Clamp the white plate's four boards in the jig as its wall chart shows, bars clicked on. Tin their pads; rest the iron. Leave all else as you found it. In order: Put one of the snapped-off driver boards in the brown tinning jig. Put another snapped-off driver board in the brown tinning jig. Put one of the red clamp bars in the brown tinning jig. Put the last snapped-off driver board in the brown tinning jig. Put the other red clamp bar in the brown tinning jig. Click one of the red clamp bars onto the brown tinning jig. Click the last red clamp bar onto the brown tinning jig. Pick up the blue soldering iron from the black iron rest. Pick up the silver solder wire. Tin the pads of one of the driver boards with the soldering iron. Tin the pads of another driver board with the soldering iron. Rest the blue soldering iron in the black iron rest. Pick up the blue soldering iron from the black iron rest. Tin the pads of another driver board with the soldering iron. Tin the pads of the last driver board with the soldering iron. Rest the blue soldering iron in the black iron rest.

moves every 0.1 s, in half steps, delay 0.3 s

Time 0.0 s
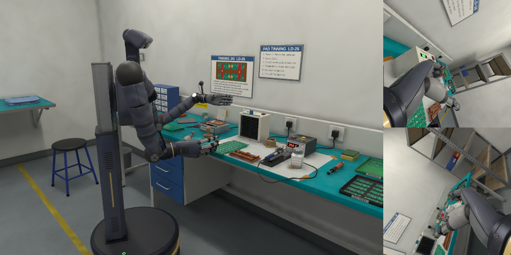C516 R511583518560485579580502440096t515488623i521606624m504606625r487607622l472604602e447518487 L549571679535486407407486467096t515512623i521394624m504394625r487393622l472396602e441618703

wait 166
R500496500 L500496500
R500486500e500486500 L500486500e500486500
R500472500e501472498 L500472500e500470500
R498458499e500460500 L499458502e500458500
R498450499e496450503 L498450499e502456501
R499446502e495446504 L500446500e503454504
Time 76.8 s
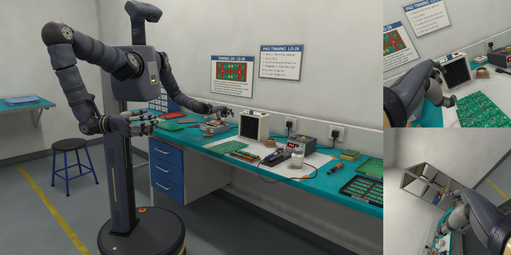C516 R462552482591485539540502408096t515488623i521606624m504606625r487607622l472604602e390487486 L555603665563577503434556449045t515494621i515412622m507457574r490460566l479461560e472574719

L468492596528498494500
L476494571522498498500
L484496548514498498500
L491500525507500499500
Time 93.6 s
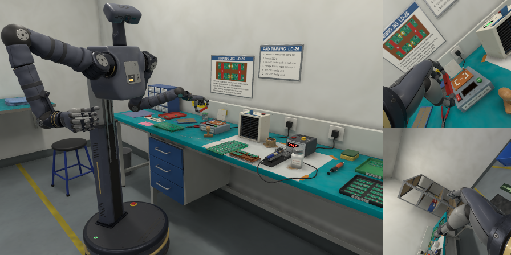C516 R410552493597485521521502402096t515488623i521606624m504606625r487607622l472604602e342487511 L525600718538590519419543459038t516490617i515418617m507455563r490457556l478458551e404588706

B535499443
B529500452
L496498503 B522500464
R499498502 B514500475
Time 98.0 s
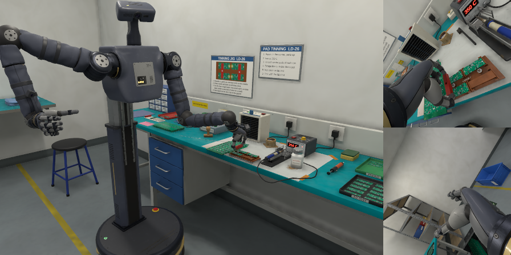C516 R392552480599485492492502400096t515488623i521606624m504606625r487607622l472604602e330487518 L564629608495599512431505428038t515490617i515418617m507455563r490457556l478458551e491595639

hold
hold
hold
hold
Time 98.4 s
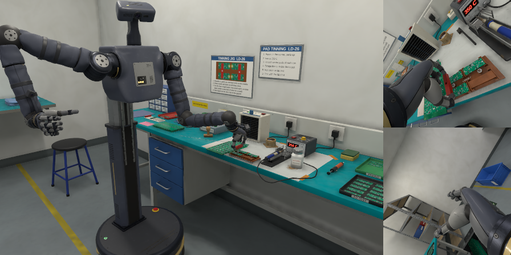C516 R392552480599485492492502400096t515488623i521606624m504606625r487607622l472604602e330487518 L564629608495599512431505428038t515490617i515418617m507455563r490457556l478458551e491595639

hold
hold
hold
hold
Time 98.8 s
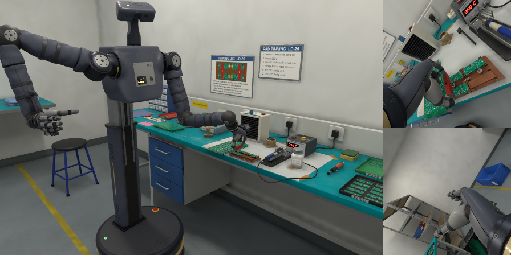C516 R392552480599485492492502400096t515488623i521606624m504606625r487607622l472604602e330487518 L564629608495599512431505428038t515490617i515418617m507455563r490457556l478458551e491595639

hold
hold
L500502500
L502510501502500501500
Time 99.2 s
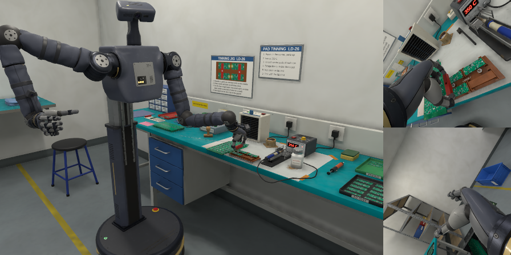C516 R392552480599485492492502400096t515488623i521606624m504606625r487607622l472604602e330487518 L564629608495599512431505428038t515490617i515418617m507455563r490457556l478458551e491595639

L502518501
L500518500t500484498i502515496
L499516502
L499514502
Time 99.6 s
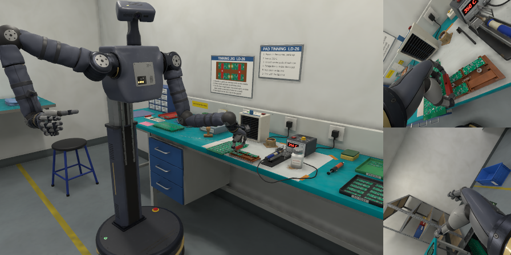C516 R392552480599485492492502400096t515488623i521606624m504606625r487607622l472604602e330487518 L564630608494599513431506428038t515490617i515418617m507455563r490457556l478458551e491595639

L500512500500502500500
hold
L500502500
hold
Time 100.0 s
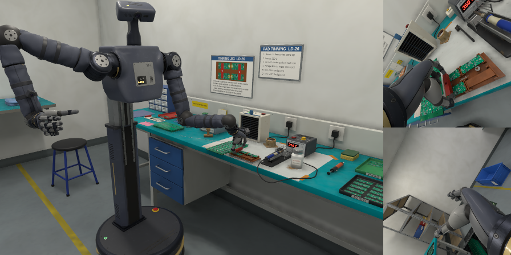C516 R392552480599485492492502400096t515488623i521606624m504606625r487607622l472604602e330487518 L564633608494599513431506428038t514490617i515419616m507455563r490457556l478458551e490595639

hold
hold
Lt501491500i501508499
Lt500499500i500501500
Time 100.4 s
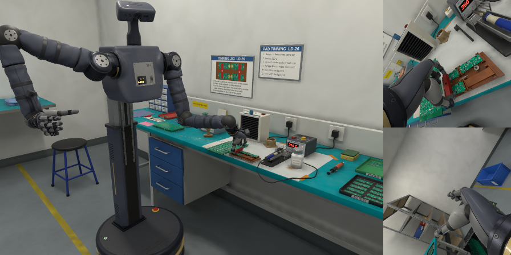C516 R392552480599485492492502400096t515488623i521606624m504606625r487607622l472604602e330487518 L564634608495599513430506429038t514490617i515419616m507455563r490457556l478458551e490595639

Lt500501502i500499502
Lt500502504i500498505
Lt500503506i500497507
Lt500502505i500497506
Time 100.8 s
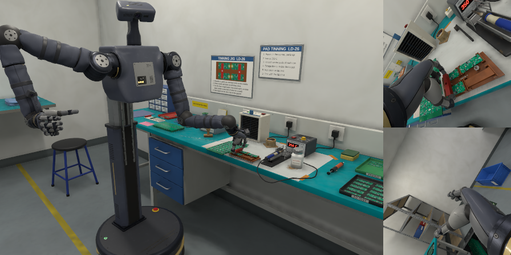C516 R392552480599485492492502400096t515488623i521606624m504606625r487607622l472604602e330487518 L564634608495599513430506429040t514492618i515418616m507455563r490457556l478458551e490595639

Lt502501503i500497504m500501504r500501502l500501501
Lt502501501i500498502m500501505
L500492500i500498501m500500506r500502506l501502505
L501476503t500502500m500500506r500501504
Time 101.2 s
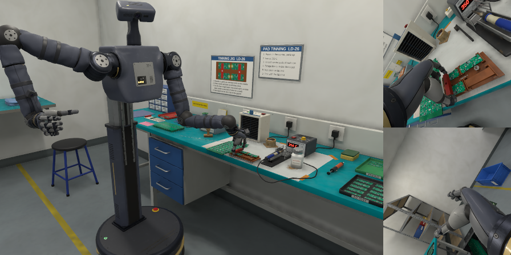C516 R392552480599485492492502400096t515488623i521606624m504606625r487607622l472604602e330487518 L564634608495599513430506429046t514495624i515413624m507455563r490457556l478458551e490595639

L503458508497498494500i500499500m500500505l500501502
L507448517488496485500i500499500m500500504r500500502l500500502
L509442530479496471500t500497497i500505491r500501505l500500504
L511434544474494459500t501492490i501511482
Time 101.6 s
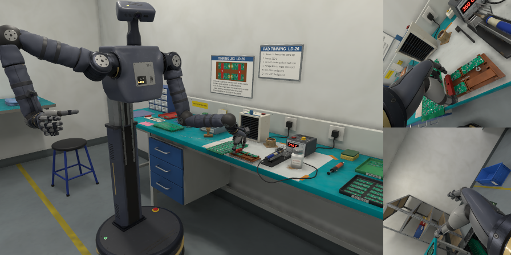C516 R392552480599485492492502400096t515488623i521606624m504606625r487607622l472604602e330487518 L564631608495599513430506428048t515496625i515411626m507456571r490459561l479461556e490595639

L511432557476490451500t501489483i501510484e464504581
L508440567482488448500t500491485i501509491e470496600
L506448575488486446500t500490491i501510498e461492597
L504452583490484445500t501490497i501505500e447490583
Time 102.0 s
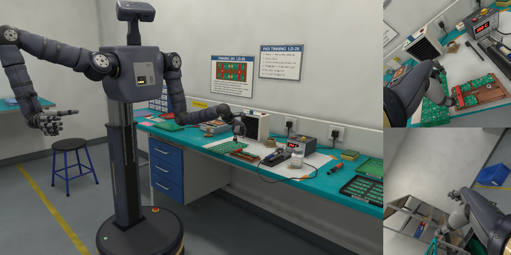C516 R392552480599485492492502400096t515488623i521606624m504606625r487607622l472604602e330487518 L567617615518598497435510424036t516490618i516421612m507456574r490460566l478461559e485597647

L500458590493480449500t501495499i501505500e434490560
L494466601497476458500t500499500e435490547
L490476605501474469500i500502500e447488540
L489486598505476478500t500498500e462488534
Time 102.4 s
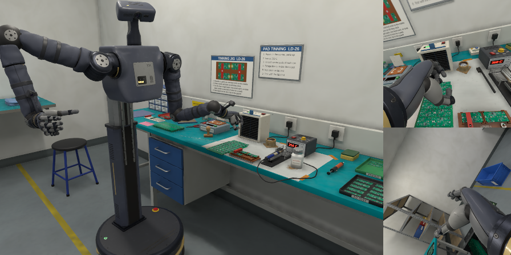C516 R392552480599485492492502400096t515488623i521606624m504606625r487607622l472604602e330487518 L570605632555583493451526417019t517477606i517430608m507456574r490460566l478461560e476595666

L492492579503478486500t500499499i500502499e472490524
L495494556502484492500t501498500i499500500
L496496534503490495500t500498499i500503499r500500499
L497500514t500498501i500499501r500499500
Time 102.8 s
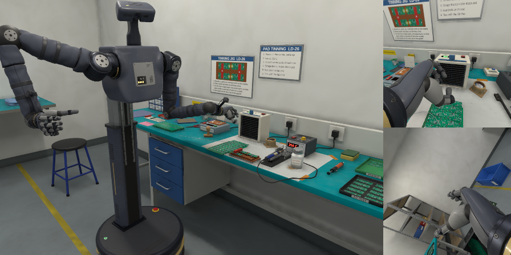C516 R391552480599485492492502400096t515488623i521606624m504606625r487607622l472604602e330487519 L568600653572569505472534410017t517476606i517432608m507456574r490460566l478461560e465593676

hold
hold
hold
B497500506
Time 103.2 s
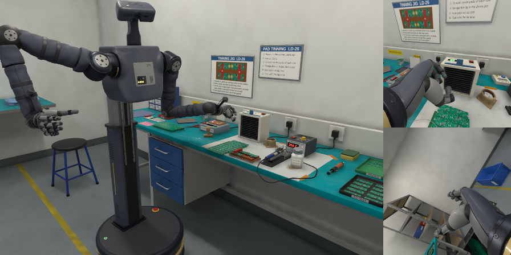C516 R391552480599485492492502400096t515488623i521606624m504606625r487607622l472604602e330487518 L568599659574567510479536409014t517474606i517433608m507456574r490460566l478461560e462592678

Lr500501500 B490500516
B482500530
R498498504 L497498505 B474499542
L496498507 B468498554
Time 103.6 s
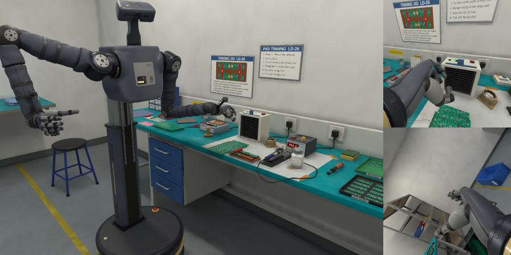C516 R393552480599485493493502400096t515488623i521606624m504606625r487607622l472604602e331487518 L567600661573567511480536409014t517474607i517432608m507456574r490459566l478461560e462592678

R501498503 B462498562
B458497568
L497498501 B454497574
B452497577
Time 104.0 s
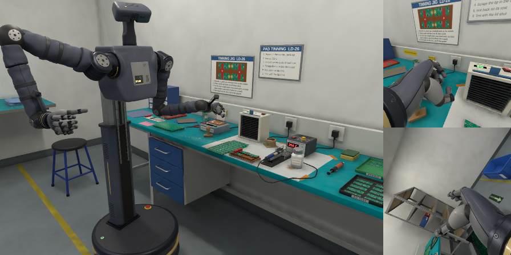C516 R402552485599485506506502400096t515488623i521606624m504606625r487607622l472604602e335487515 L550600688571567520493536407014t517473607i517432608m507456574r490460566l478461560e446592689

B452497577
L498500499500498500500 B453496577
B455497574
L501500498500500500500 B458497567
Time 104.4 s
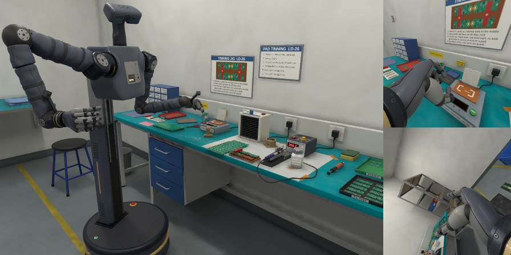C516 R415552496595485527528502404096t515488623i521606624m504606625r487607622l472604602e342487511 L515599727565567535513536408014t517473607i517432608m507456574r490460566l478461560e414592704

B462498560
L501500498 B468498551
B475499540
B482499528
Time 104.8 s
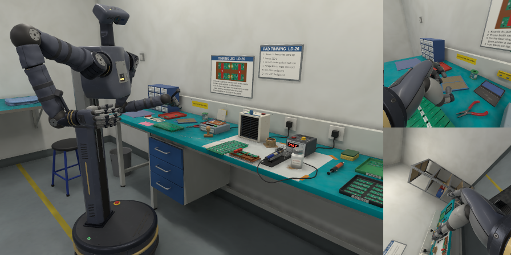C516 R425552509587485547548502412096t515488623i521606624m504606625r487607622l472604602e352487508 L473599756556567549533536413014t517473607i517432608m507456574r490460566l478461560e379592712

R504502497 L505500498 B490499516
R499502497 L505500498
hold
hold
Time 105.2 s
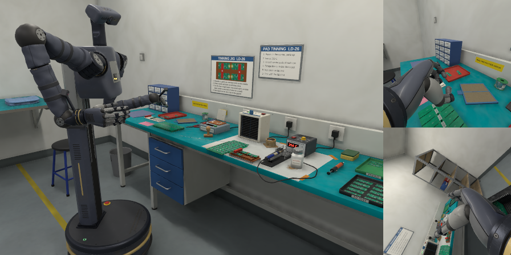C516 R429552517581485556557502418096t515488623i521606624m504606625r487607622l472604602e357487507 L450599767551567554542536417014t517473607i517432608m507456574r490460566l478461560e358592713

hold
hold
L488502514499496502500
L475504530495490504500
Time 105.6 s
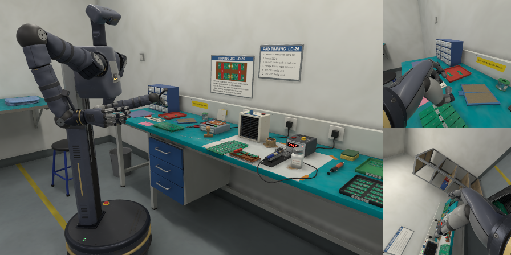C516 R429552516581485556557502418096t515488623i521606624m504606625r487607622l472604602e357487507 L450600767550567555542536417014t517473607i517432608m507456574r490460566l478461560e357592713

L460508551492484507500
L449510568491478509500e499496515
L442518580485476512500e503494524
L440524588478476516500e513494532
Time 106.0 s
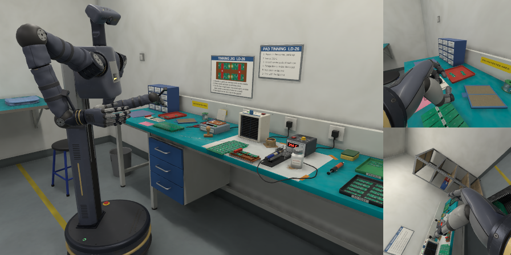C516 R429552516581485556557502418096t515488623i521606624m504606625r487607622l472604602e357487507 L446600771546569555546535418014t517473607i517432608m507456574r490460566l478461560e357592714

L446532594470476518500e524494540
L453540595463478519500e536492548
L457546595458480521500e544488559
L460550594455482522500e550484564
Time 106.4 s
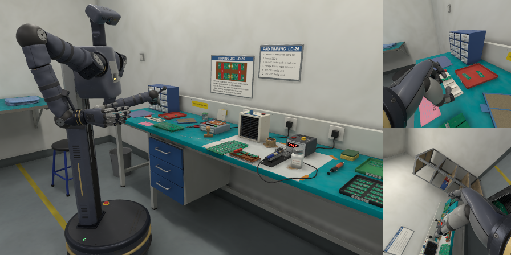C516 R429552517581485557557502418096t515488623i521606624m504606625r487607622l472604602e357487507 L433605789530580552556530423014t517473607i517432608m507456574r490460566l478461560e357591718

L460558590456484520500e551480563
L460568581461486518500e549476557
L463570562469488516500e541478546
L469564547476490512500
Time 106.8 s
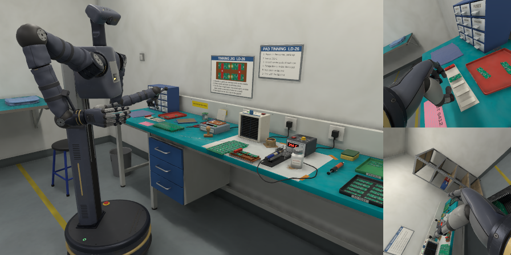C516 R429552517581485557557502418096t515488623i521606624m504606625r487607622l472604602e357487507 L424616808511596527564514424014t517473607i517432608m507456574r490460566l478461560e366588730

L479548532485494508500
L487532520491496504500
L493516510496498503500
hold
